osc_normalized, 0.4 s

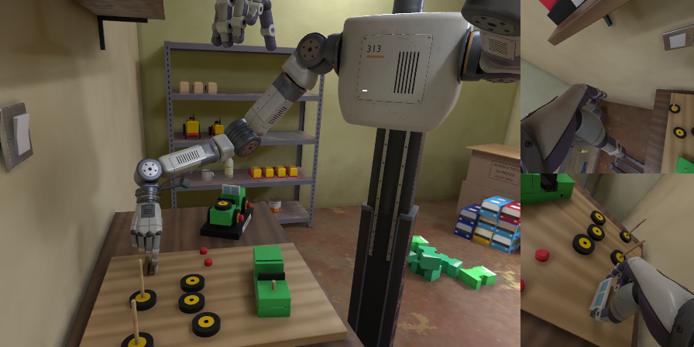R 495 -458 863, 0 0 -100, 68 73 0, 40, tips 15 8 125, 15 83 126, 6 43 71, -10 40 63, -21 39 57. L 620 -81 1386, 0 0 -100, -100 0 0, 96, tips 15 12 123, 21 -106 124, 4 -106 125, -13 -107 122, -28 -104 102. Base. Camera 1033 211 1351, -80 -51 -30, -55 84 3

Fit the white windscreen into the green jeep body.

[-0.005, 0.009, 0.033, 0.000, 0.000, 0.007, 0.47, 0.002, 0.015, -0.006, -0.001, -0.011, -0.007, 0.000, 0.001, -0.029, 0.001, 0.002, -0.029, 0.002, 0.001, -0.017, 0.000, 0.000, 0.000, 0.000, 0.000, 0.000, -1.00, 0.000, 0.000, 0.000, 0.000, 0.000, 0.000, 0.000, 0.000, 0.000, 0.000, 0.000, 0.000, 0.000, 0.000, 0.000, 0.000, 0.000, 0.000]
